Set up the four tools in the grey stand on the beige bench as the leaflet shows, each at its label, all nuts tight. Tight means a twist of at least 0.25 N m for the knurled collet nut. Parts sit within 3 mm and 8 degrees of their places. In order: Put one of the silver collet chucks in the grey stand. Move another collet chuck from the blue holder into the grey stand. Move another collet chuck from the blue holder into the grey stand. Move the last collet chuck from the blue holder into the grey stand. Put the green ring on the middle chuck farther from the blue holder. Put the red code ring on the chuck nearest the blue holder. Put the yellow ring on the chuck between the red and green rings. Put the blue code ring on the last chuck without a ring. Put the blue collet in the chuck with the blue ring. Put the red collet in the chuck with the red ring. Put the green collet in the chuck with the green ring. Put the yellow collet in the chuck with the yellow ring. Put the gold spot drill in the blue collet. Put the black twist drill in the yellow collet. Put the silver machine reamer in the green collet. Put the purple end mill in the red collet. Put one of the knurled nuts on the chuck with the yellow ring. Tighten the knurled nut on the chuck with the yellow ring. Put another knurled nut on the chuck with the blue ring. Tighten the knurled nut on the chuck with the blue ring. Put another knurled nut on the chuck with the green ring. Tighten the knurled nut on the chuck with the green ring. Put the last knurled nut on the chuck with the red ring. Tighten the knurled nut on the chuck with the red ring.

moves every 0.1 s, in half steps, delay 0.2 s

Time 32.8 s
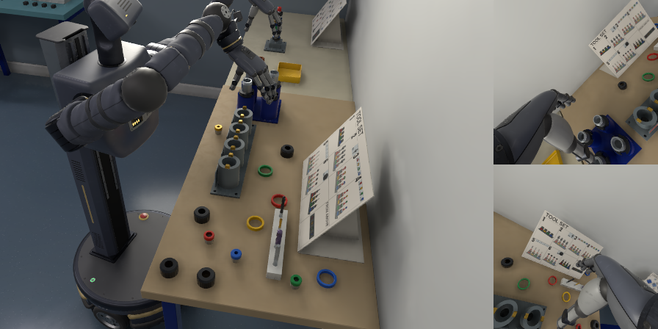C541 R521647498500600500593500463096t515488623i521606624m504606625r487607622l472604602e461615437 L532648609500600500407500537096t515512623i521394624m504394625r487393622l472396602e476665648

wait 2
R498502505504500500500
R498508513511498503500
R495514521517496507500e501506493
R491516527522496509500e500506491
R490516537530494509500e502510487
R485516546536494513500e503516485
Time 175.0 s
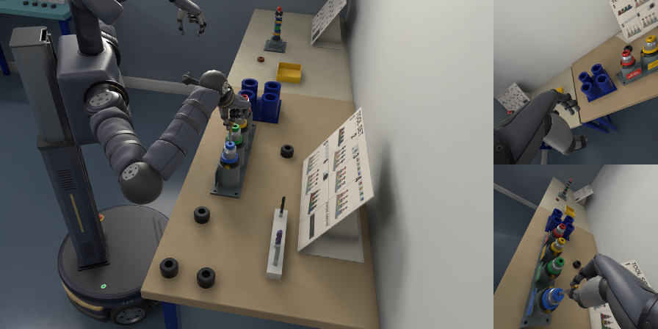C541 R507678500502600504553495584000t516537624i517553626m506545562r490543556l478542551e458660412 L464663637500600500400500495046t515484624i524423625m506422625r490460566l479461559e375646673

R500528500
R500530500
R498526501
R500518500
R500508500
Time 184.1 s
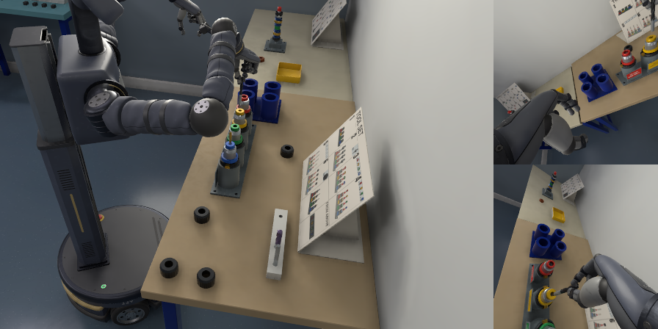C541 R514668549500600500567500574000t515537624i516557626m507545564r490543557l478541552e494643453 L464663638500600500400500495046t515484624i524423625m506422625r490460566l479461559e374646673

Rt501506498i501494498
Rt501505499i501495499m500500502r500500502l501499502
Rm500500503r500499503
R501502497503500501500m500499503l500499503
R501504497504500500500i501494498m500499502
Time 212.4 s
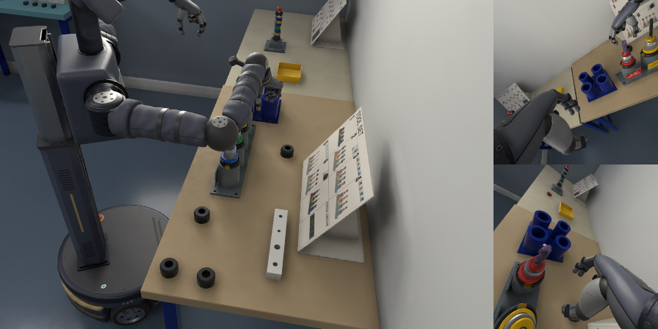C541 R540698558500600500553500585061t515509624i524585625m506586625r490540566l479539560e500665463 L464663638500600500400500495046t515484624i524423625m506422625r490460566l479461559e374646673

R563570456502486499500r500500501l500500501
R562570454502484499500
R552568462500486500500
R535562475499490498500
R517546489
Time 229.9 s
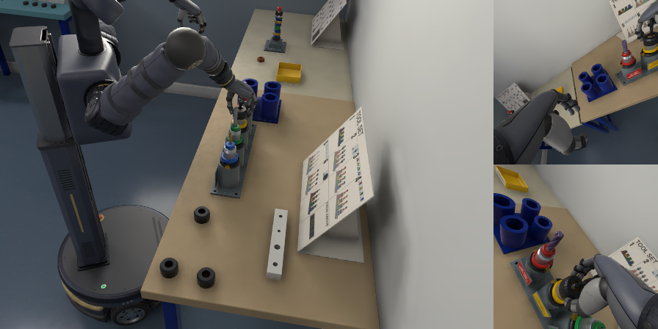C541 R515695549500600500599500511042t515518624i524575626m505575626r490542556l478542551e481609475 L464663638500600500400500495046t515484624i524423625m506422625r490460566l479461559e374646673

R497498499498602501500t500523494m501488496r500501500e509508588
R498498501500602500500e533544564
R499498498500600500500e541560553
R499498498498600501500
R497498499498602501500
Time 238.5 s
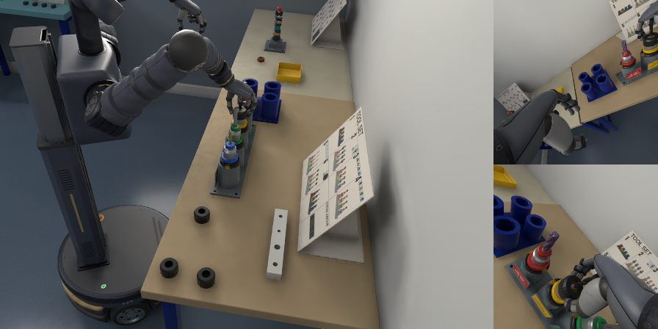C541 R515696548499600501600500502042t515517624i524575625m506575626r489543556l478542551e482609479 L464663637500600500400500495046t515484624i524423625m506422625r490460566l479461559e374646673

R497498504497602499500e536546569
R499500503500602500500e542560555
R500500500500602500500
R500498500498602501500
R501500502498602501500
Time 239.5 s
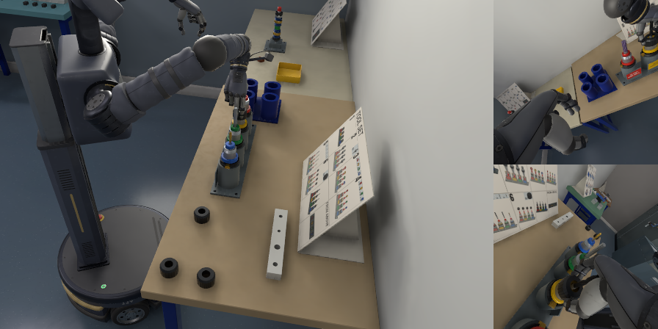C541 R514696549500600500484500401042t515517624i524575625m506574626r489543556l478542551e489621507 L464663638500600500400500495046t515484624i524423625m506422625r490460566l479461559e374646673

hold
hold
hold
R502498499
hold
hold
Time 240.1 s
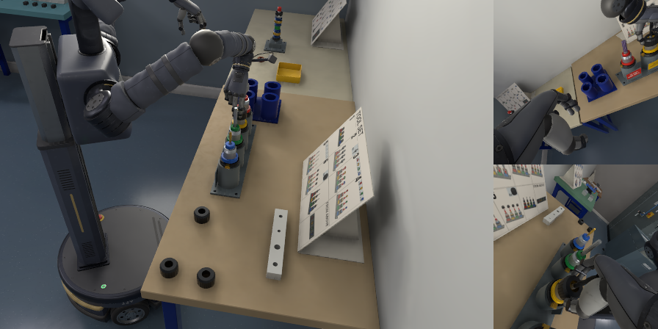C541 R514696549499600500479500402042t515517624i523575625m506574626r489543556l478542551e488621507 L464663638500600500400500495046t515484624i524423625m506422625r490460566l479461559e374646673

R502498499500496500500t500512498i500494499m500494498
R502498499500492500500t501500500i501500500m500499500
R502498499500488500500t500498500i500502500m500501500
R502498499500480500500t500498500i500503500m500503500
R500498500500462500500t500497500i499504500m500504500
R498500501500442500500t500494500i500506500m500508500r500499502l500499501e488476486
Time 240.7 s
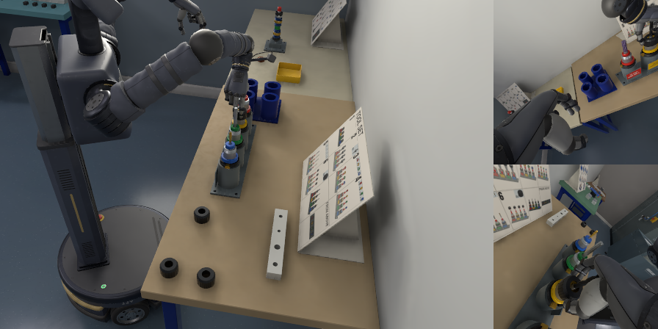C541 R515695549500600500489500401047t515514624i523577625m506576626r489543556l478542551e488620507 L464663638500600500400500495046t515484624i524423625m506422625r490460566l479461559e374646673

R498500501502418499500t500496500m500506500r501496504l501497503
R499500498500402500500t500498500r500499505l501498505e502486447
R499500498500394500500r500499503e518506423
R500500500500394500500t500501500r500501505l500500502e520514413
R502500499502394499500l500500502
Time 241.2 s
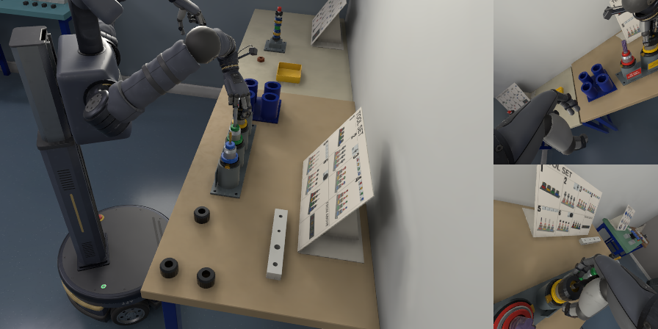C541 R514695549499600500563500422058t515510624i523583625m506583626r490541561l478539555e488617495 L464663638500600500400500495046t515484624i524423625m506422625r490460566l479461559e374646673

R500500500502394499500m500499500
R497498499500392500500r500500502l501500502e498512397
R499498498500392500500
R501500497500394500500r500499501l500500502e497536394
R501502497501396502500r500499501l500500502
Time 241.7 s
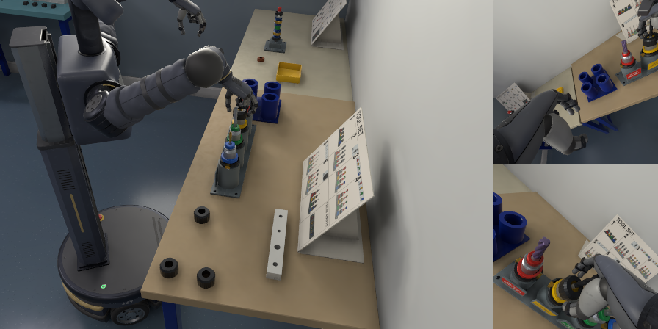C541 R514695549500600499599500513057t515511624i523583625m506583626r490541565l479539558e489621468 L464663638500600500400500495046t515484624i524423625m506422625r490460566l479461559e374646673

R502500499503406501500e493542422
R502500499503418501500
R503500501503424501500
R503502501501426502500
R503502501501426502500e519570484
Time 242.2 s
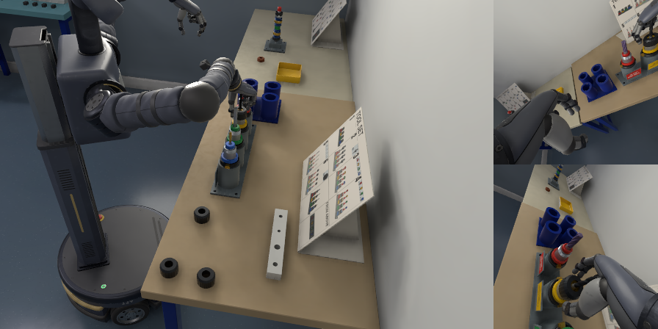C541 R514695549500600500554500584057t515511624i523583625m506583626r490540566l479539560e488632450 L464663638500600500400500495046t515484624i524423625m506422625r490460566l479461559e374646673

R502500499500424500500e528596492
R501500497500416500500e532600515
R502502499501408502500
R500502500501400502500
R501500502500394500500
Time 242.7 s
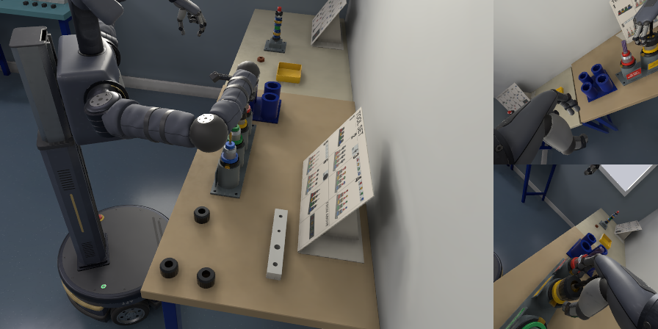C541 R514695548500600500481500598057t515511624i523583625m506583626r490540566l479539560e495653452 L464663637500600500400500495046t515484624i524423625m506422625r490460566l479461559e375646673

R501500502500392500500
R498500501500392500500e526500602
R498502501499392498500
R500500500499392498500e511486600
R501500502497390499500e502466598
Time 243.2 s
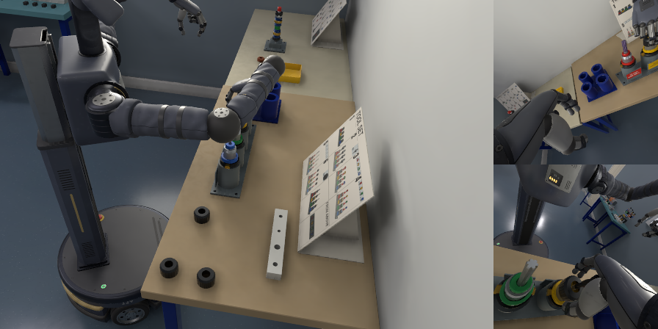C541 R514695549500600501407499536057t515511624i523583625m506583626r490540566l479539560e503658475 L464664638500600500400500495046t515484624i524423625m506422625r490460566l479461559e375647673

R501500502498392496500e492438590
R500500500498394496500e478410579
R500496500498398496500e469400570
R501496497496418497500e472428551
R501498497497440499500e482460530
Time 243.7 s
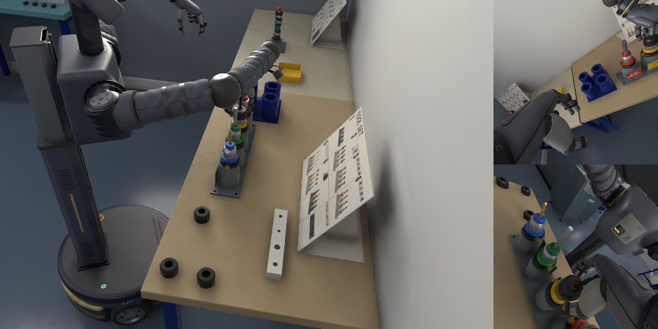C541 R514695549500600501419500441057t515511624i523583625m506583626r490540566l479539560e499641497 L464663638500600500400500495046t515484624i524423625m506422625r490460566l479461559e375646673

R501500497500466500500
R502500499
hold
R500500500
Rt500503500i500497500m500496500
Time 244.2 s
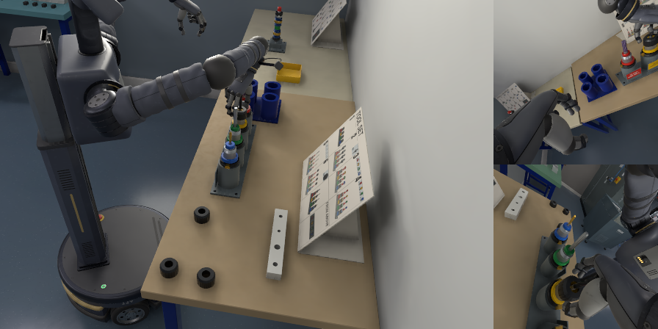C541 R514695549500600500439500420057t515511624i523583625m506583626r490540566l479539560e497635501 L464663638500600500400500495046t515484624i524423625m506422625r490460566l479461559e374646673

R500500500500502500500t500505500i500495500m500494500
R500500500500506500500
R500500500500508500500t500504500i500495500m500494500
R500500500500508500500t500504500i500495500m500494500
R500500500500512500500t500499500i500495500m500499499
R500500500500518500500t500501500i500499500m500498499
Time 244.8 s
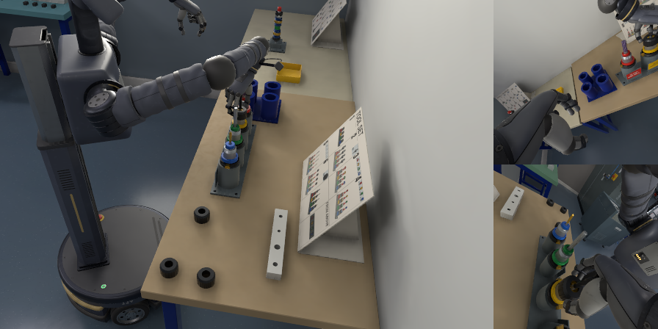C541 R514695549500600500436500423046t515515625i523576626m506576626r490540566l479539560e497636501 L464663638500600500400500495046t515484624i524423625m506422625r490460566l479461559e374646673

R502500499500532500500t501509499i500496499m500494498r500500499l500500499e502502490
R500500500500552500500t502518497i499492498m500490497r500500497l501500497
R500500500500576500500t502524495i499488497m500487496e506502468
R500500500500594500500i499489498r500500497l501501497
R501500497500604500500t502523495i498488498m500487497r500500497l501500497
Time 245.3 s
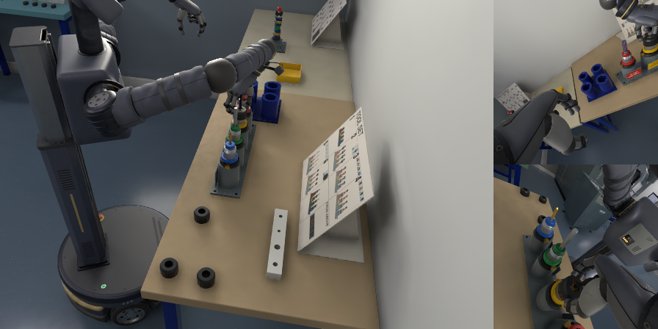C541 R514695549500600500410500456042t515517624i524575625m506574625r490540564l479539557e498637496 L464663638500600500400500495046t515484624i524423625m506422625r490460566l479461559e374646673

R499500498502606499500i498488498r500500497l500500498e511524404
R499500498502606499500r500500497l500500498e506536391
R501500497500606500500e497534389
R501500497500606500500r500501497l500501498
R501500497502608499500
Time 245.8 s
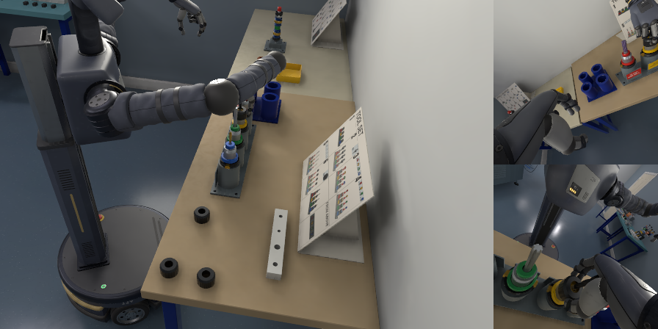C541 R514695549500600499414500551042t514517624i524574625m506574625r490540560l479540554e500643472 L464663638500600500400500495046t515484624i524423625m506422625r490460566l479461559e374646673

R501500497502608499500e463468416
R501500497501604497500t503523495r499501498l500501498
R499500498501594497500
R499500498502584499500e457424482
R499500498500578500500m500487496r500502499l500501500
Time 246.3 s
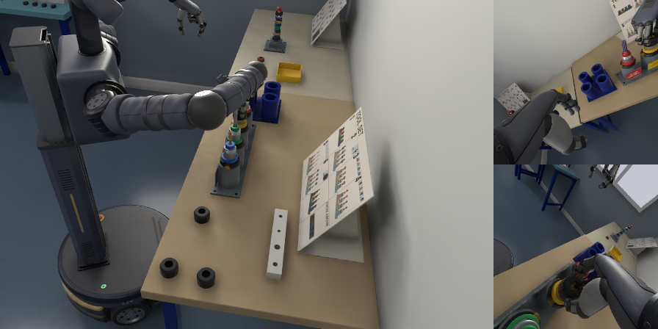C541 R515695549500600500502500600042t514517624i524574625m506574625r490541556l478541551e490634452 L464663638500600500400500495046t515484624i524423625m506422625r490460566l479461559e374646673

R497500499497566499500
R497500499499558498500
R497500499499554498500
R496500497497554499500e452420568
R496500497497556499500e465446559
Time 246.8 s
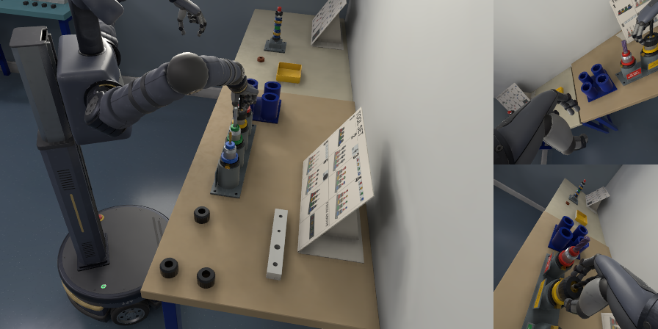C541 R515696549499600501554500584042t514517624i524574625m506574625r490543556l478542551e478610461 L464663637500600500400500495046t515484624i524423625m506422625r490460566l479461559e375646673

R496500497497558499500e482470543
R499500498497560499500e502492530
R497500499497572499500e521514527
R497500499497592499500e539530536
R497500499497604499500e551542550
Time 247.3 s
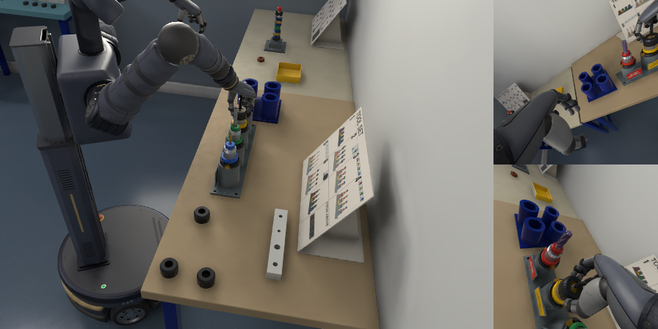C541 R515695549499600501592500540042t514517624i524574625m506574625r490543556l478542551e476604472 L464663638500600500400500495046t515484624i524423625m506422625r490460566l479461559e374646673

R497500499497606499500e538530573
R497500499497606499500
R498500501497606499500e523528583
R498500501498588501500e535548554
R497500499499566503500t505523495
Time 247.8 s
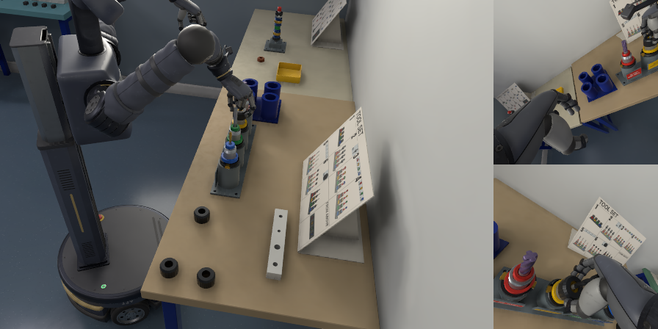C541 R515696549501600500578500438042t513517624i524574625m506575625r490543556l478542551e485612490 L464663638500600500400500495046t515484624i524423625m506422625r490460566l479461559e375646673

R497500499498538501500
R497500499500514500500
R497498499500504500500
Rt508523495m499486496
Rt508524495i497488498m499485496
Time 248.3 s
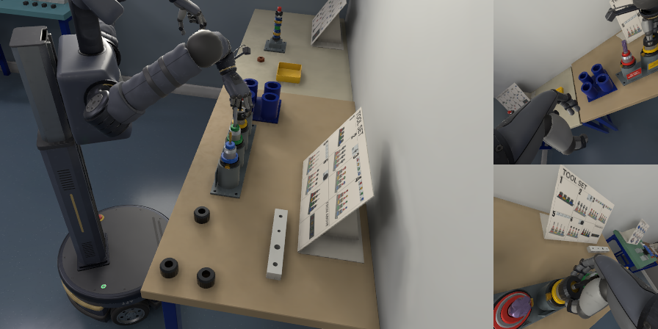C541 R515696549500600500562500421042t512517624i525574625m507575625r490543556l478542551e488617496 L464663638500600500400500495046t515484624i524423625m506422625r490460566l479461559e374646673

R497500499500520500500t509536489i497482496m499480493
R497500499500546500500t510539487i497480495m499478492
R497500499500560500500
R497500499500562500500
R497498499501546502500t513539487
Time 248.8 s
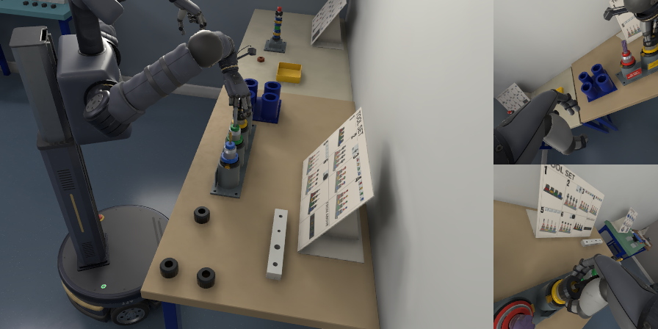C541 R515696549500600500539500408041t510518624i526573625m507575625r490543556l478542551e489619500 L464663638500600500400500495046t515484624i524423625m506422625r490460566l479461559e374646673

Rt516539487
Rt518539486m497477491
R497498499500504500500
Rt516536489i496483495m498479492
R500498500500502500500t508517498i498492499m501491498
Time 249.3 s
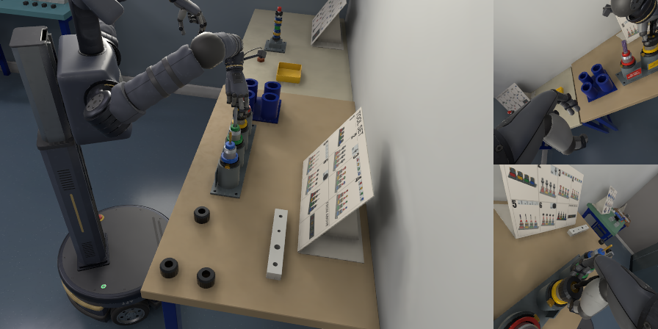C541 R514696549500600500521500402040t509518624i526573625m506574625r490543556l478542551e489620502 L464663638500600500400500495046t515484624i524423625m506422625r490460566l479461559e374646673

R500500500500498500500t498499500i500499500m502501501
R500500500502492499500t499498500i500501500m501503500
R501500502502490499500t499497500i500502500m501504500
R501498502500486500500t500497500i499503500m501504500
R500498500500480500500t502492500i499509500m500509500r500499502l500499501
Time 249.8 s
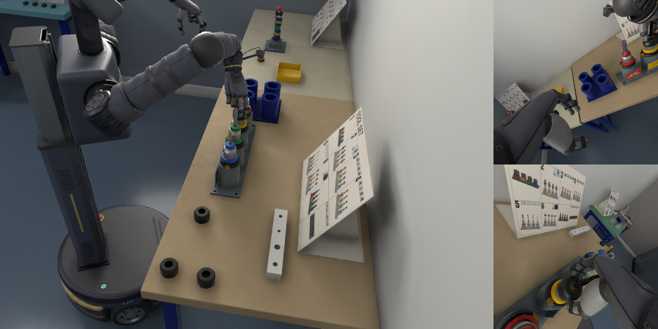C541 R514696549500600500526500403046t508515624i526575626m507577626r490543556l478542551e489620501 L464663637500600500400500495046t515484624i524423625m506422625r490460566l479461559e374646673

R500498500500458500500t505493500i498510500r500498506l501498505
R499500498500432500500t506496500i498506500m499504500r500499504l500499503e495482464
R499500498500418500500r500497504l501499505
R499498498500416500500t503501500r500498504l500500503
R500498500500420500500l500500502e498492436
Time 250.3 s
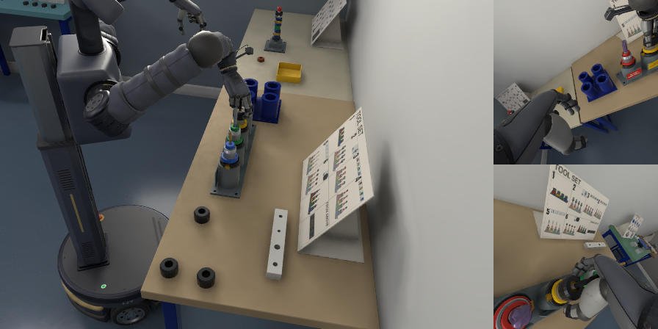C541 R514695549500600500574500432061t514509624i524585626m507585626r490540561l478540556e488617494 L464663638500600500400500495046t515484624i524423625m506422625r490460566l479461559e374646673

R500500500500424500500l500500502
R500480500500444500500r500500502
R499448498500468500500
R499420498500480500500r500501501l501499501e475472461
R500406500500480500500r500501501e469468462
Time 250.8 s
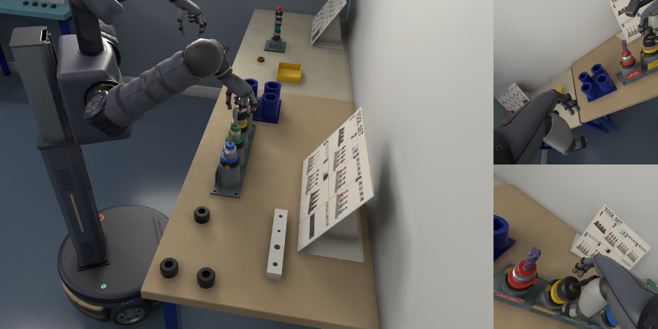C541 R515690549500600500597500477060t515509624i524585626m507584626r490539565l478540559e487615478 L464663637500600500400500495046t515484624i524423625m506422625r490460566l479461559e374646673

R495410487500476500500
R489428465501474502500
R483458437501474502500
R475490414500472500500
R472508402500472500500e467544375
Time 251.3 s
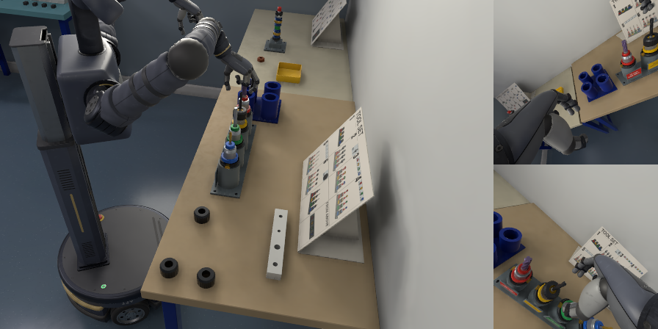C541 R512670541500600500600500499060t515509624i524585626m507584626r490540566l479539560e480611461 L464663638500600500400500495046t515484624i524423625m506422625r490460566l479461559e374646673

R470510398500472500500e457556374
R468510399500472500500e452572376
R469510401500472500500e446588384
R471510400499472503500
R471510400499472503500
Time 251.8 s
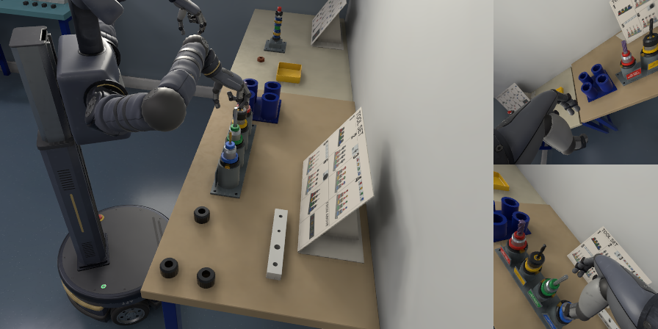C541 R504672514501600501596499527060t515509624i524585626m507584626r490540566l479539560e467629427 L464663638500600500400500495046t515484624i524423625m506422625r490460566l479461559e374646673

R471510400498470501500
R471510400498470501500
R473514404498468501500
R473522408498466501500
R475530416498466501500
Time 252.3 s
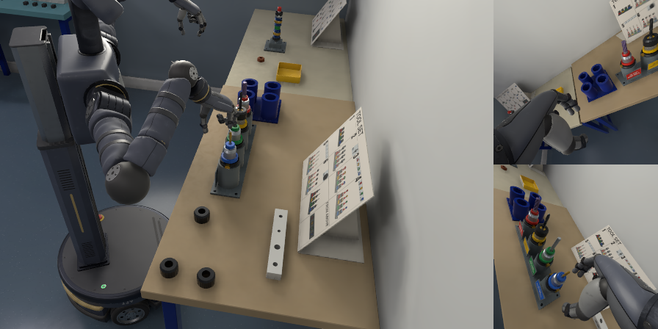C541 R495676485500600500583499555060t515509624i524585626m507584626r490540566l479539560e448664408 L464663637500600500400500495046t515484624i524423625m506422625r490460566l479461559e374646673

R479536425498464501500
R482546435498468501500
R483558441498474501500e433562506
R484568447498476501500
R487578457498478501500
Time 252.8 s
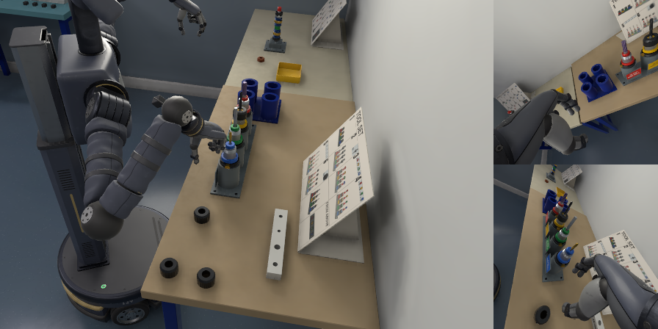C541 R489689466500600500564500577060t515509624i524585626m507584626r490540566l479539560e430689408 L464663638500600500400500495046t515484624i524423625m506422625r490460566l479461559e374646673

R491584471500478500500e447548519
R496588479500478500500e454542519
R498588488500480500500e460532519
R497590495500480500500e467524515
R497582499499482498500e472518512
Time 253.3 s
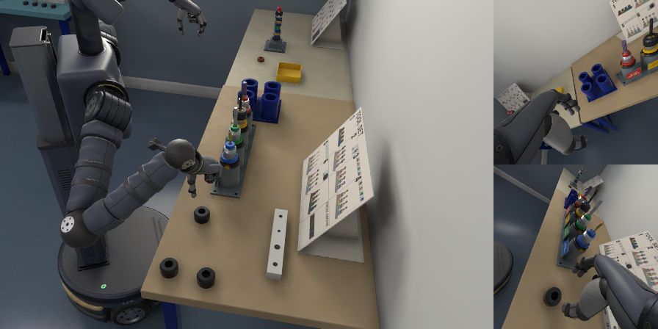C541 R487710460500600500548500587060t515509624i524585626m507584626r490540566l479539560e415701412 L464663638500600500400500495046t515484624i524423625m506422625r490460566l479461559e374646673

R500570500499484498500e482514509
R500544500500490500500e492508506
R500518500
hold
hold
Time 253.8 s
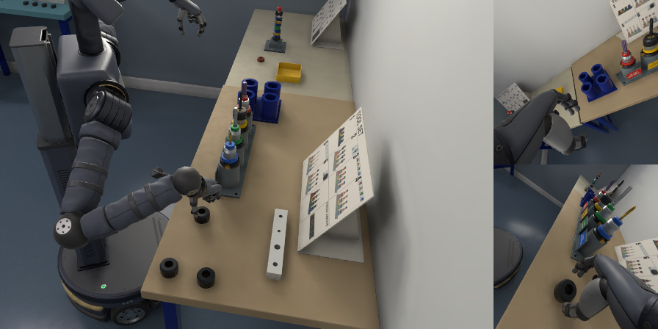C541 R487726459500600500538500593060t515509624i524585626m507584626r490540566l479539560e411704414 L464663638500600500400500495046t515484624i524423625m506422625r490460566l479461559e374646673

R500510500
R500524500
R499530498
R501526497
R499516498e494492497
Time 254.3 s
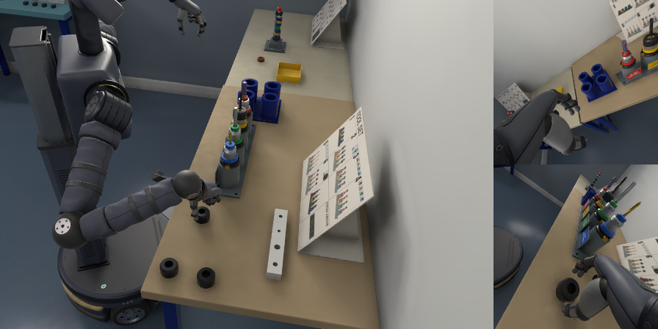C541 R487730459500600500538500593060t515509624i524585626m507584626r490540566l479539560e409705415 L464663638500600500400500495046t515484624i524423625m506422625r490460566l479461559e374646673

Re496492497
hold
hold
Rt500505500i500497499m500495499
Ri500496499
Rt500505500i500495500m500495500
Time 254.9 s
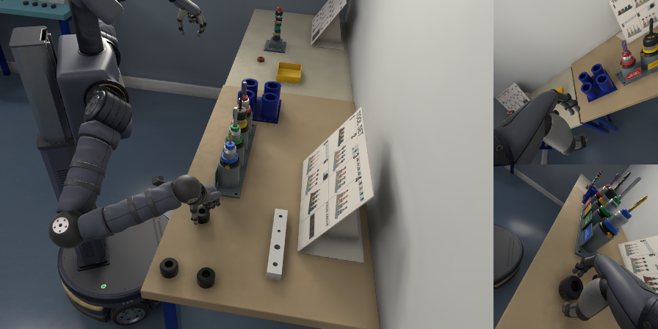C541 R487732459500600500538500593060t515509624i524585626m507584626r490540566l479539560e408704415 L464663638500600500400500495046t515484624i524423625m506422625r490460566l479461559e374646673

Rt500504500i500495500m500495500
Rt500504500i500495500m500495500
Rt500504500i500495500m499500500
R500500500t500499500i500496500m500501500
Rt500503500i500499500m500498500
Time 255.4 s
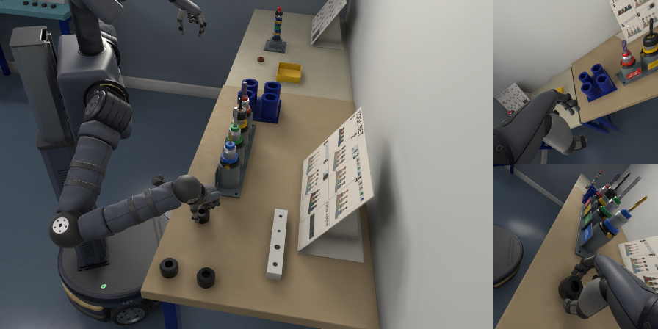C541 R487732459500600500538500593046t515516624i524577625m507577625r490540566l479539560e408704415 L464663638500600500400500495046t515484624i524423625m506422625r490460566l479461559e374646673

Rt501512499i499496500m500493499r500500498l500500498
Rt502521496i499492499m500489497r500500497
Rt502523495i499490498m500489497l501500497
R500496500t502524495i499488498m500487497r500500497
R501488502t501523495r500500497l501501498
R504470507500496500500r500500497l500500498
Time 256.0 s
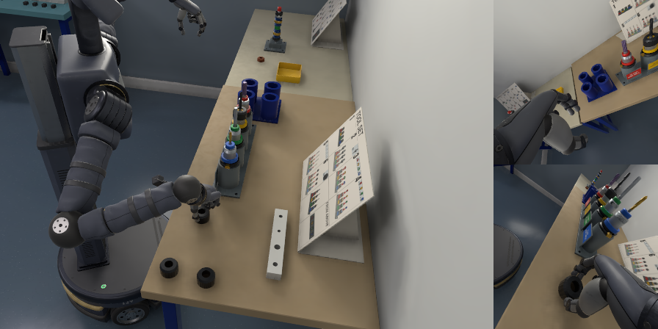C541 R487732459500600500538500593042t515518624i524576625m507576625r490540563l479539557e408704415 L464663637500600500400500495046t515484624i524423625m506422625r490460566l479461559e374646673

R507450514499490498500r500500497l500500498e536482486
R512436528500480500500e558472481
R519428540500474500500r500501497l500501498e578458477
R525422548500472500500
R525418552500472500500e591412475
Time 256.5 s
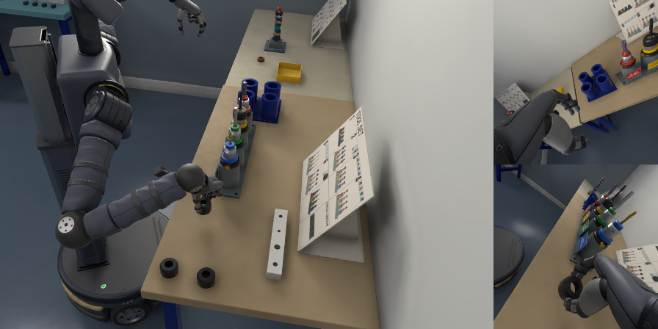C541 R490718465500600500525500597042t515518624i524575625m507576626r490540559l479540554e420697410 L464663637500600500400500495046t515484624i524423625m506422625r490460566l479461559e374646673

R526414554500472500500r499501499l500501498e590398483
R526414554500472500500e587394493
R526414554500472500500e584396506
R525416557503474501500r500501499
R526416554502474499500
